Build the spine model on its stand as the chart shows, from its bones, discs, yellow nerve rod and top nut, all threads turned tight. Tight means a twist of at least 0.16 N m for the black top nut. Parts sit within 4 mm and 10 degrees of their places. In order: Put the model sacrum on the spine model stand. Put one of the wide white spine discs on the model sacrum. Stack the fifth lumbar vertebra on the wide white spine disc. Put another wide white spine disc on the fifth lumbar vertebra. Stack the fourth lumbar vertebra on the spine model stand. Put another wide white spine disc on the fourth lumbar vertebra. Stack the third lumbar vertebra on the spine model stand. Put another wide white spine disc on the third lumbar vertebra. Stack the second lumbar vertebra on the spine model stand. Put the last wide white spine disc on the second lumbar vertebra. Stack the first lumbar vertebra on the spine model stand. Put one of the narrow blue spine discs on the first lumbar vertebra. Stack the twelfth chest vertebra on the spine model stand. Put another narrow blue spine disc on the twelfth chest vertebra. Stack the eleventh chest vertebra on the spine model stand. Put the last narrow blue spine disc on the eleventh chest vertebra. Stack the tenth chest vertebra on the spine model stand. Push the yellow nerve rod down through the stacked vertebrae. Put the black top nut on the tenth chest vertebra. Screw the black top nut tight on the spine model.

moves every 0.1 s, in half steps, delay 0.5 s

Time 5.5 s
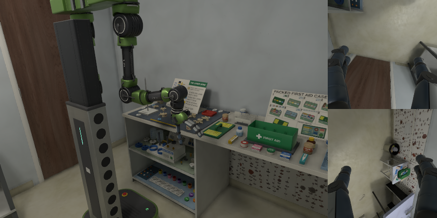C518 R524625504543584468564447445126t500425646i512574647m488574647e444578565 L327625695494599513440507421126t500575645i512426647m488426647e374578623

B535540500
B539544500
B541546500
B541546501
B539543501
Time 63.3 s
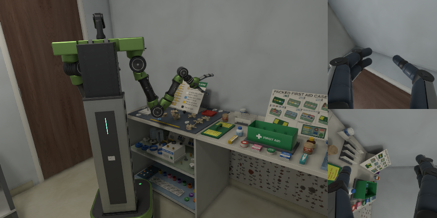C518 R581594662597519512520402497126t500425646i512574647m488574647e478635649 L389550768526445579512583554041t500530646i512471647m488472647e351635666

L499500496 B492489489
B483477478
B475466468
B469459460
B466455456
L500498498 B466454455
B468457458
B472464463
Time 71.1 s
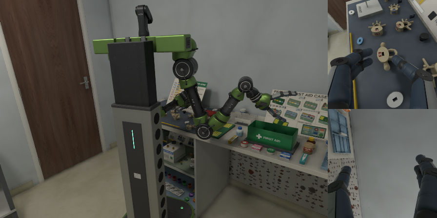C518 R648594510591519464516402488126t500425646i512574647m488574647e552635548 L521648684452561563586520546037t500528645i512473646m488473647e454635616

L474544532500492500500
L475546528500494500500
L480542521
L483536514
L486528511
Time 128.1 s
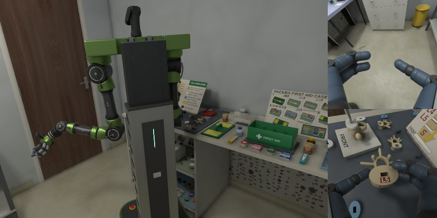C518 R487650721481561577591482537040t500471629i512524630m488533632e509639602 L295660541464548420418524552042t500530629i512471631m488471630e415638568

R453418508503540503500
R453420510502542502500
R453422510502544498500
R455422510502544498500
R455422508502546498500
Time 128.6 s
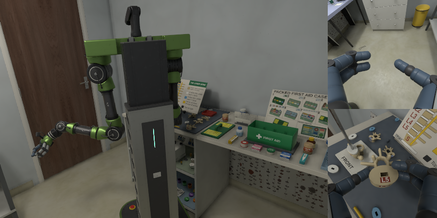C518 R479633724504562579598483509040t500471629i512524630m488533632e509639607 L295660541464548420418524552042t500530629i512471631m488471630e415638568

R454422506502546498500
R450420505502546500500
R448420503504546499500
R446420504504548501500
R446422506504548501500
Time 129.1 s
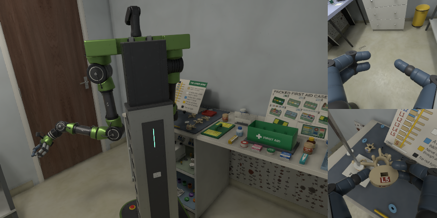C518 R470619726525561575597483481040t500471629i512524630m488533632e501637621 L295660541464548420418524552042t500530629i512471631m488471630e415638568

R448428507506544501500
R455438508506538501500
R468454505504528499500
hold
hold
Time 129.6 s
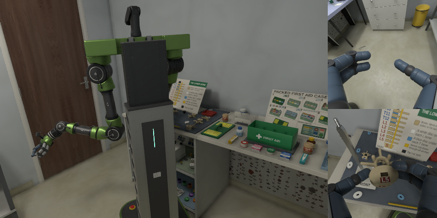C518 R459601728552559562583483447040t500471629i512524630m488533632e484629637 L295661541464548420418524552042t500530629i512471631m488471630e415638568

hold
R502498500
hold
R500494500500500502500
R491474498501500504500
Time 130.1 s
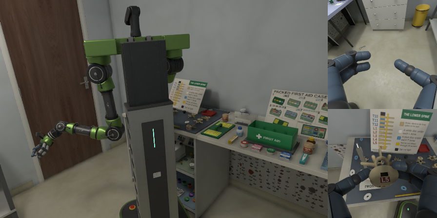C518 R452591729564558550569484430040t500471629i512524630m488533632e469619645 L294661541464548420418524552042t500530629i512471631m488471630e415638568

R482450500503500505500
R478426519506498507500
R483420543505498505500
R507442576502500502500
R530476596500502498500
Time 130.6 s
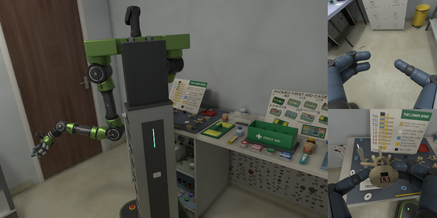C518 R452591729564558550569484430040t500471629i512524630m488533632e469618646 L295661541464548420418524552042t500530629i512471631m488471630e415638568

R542506595497502495500
R537522576
R525524548497500497500
R513520522
R506512507
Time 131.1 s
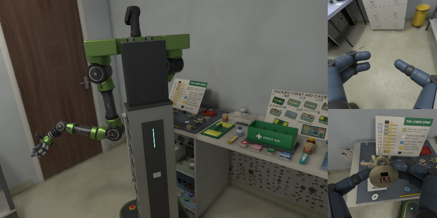C518 R448578738563558552570488429040t500471629i512524630m488533632e463610653 L294661541464548420418524552042t500530629i512471631m488471630e415638568

hold
Rt500504499m500490497
hold
hold
hold
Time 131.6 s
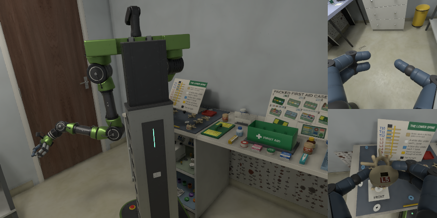C518 R454582750565558550569484429040t500471629i512524630m488533632e467607660 L295661541464548420418524552042t500530629i512471631m488471630e415638568

R504502501504498499500
R505506503505498497500
R505508503
R504506501
R504508499
R504510499
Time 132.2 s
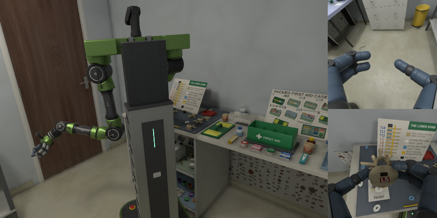C518 R454582750565558550569484429041t500471630i512524630m488532631e467607660 L295661541464548420418524552042t500530629i512471631m488471630e415638568

R503512497
R503512497
R502514498
R502514500
R502514500
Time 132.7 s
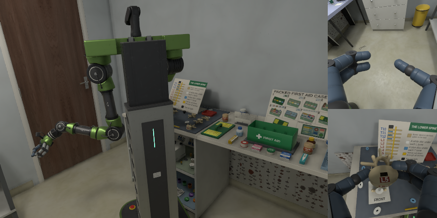C518 R454584751565555552569485429041t500471630i512524630m488532631e468609659 L295661541464548420418524552042t500530629i512471631m488471630e415638568

R504512499
R503510497
R503508497
R502506498
hold
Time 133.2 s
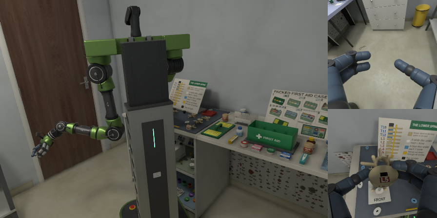C518 R454587751565555552569485429041t500471630i512524630m488532631e469610658 L295661541464548420418524552042t500530629i512471631m488471630e415638568

hold
hold
hold
R502516500
R502536500
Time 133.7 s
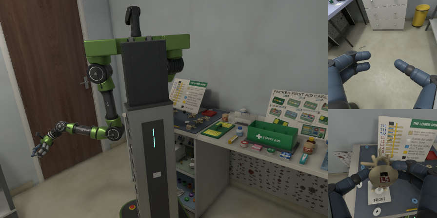C518 R455589751565555552569485429041t500471630i512524630m488532631e470611657 L295661541464548420418524552042t500530629i512471631m488471630e415638568

R502564500
R502582500
R502598498
R502604498
R502606498
R502604500
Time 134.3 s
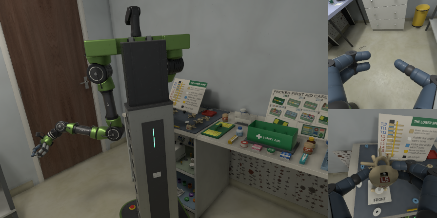C518 R455593751565556552569485429041t500471630i512524630m488532631e470612656 L295661541464548420418524552042t500530629i512471631m488471630e415638568

R502606500
R502606500
R502606498
R502606498500498502500
R502600498
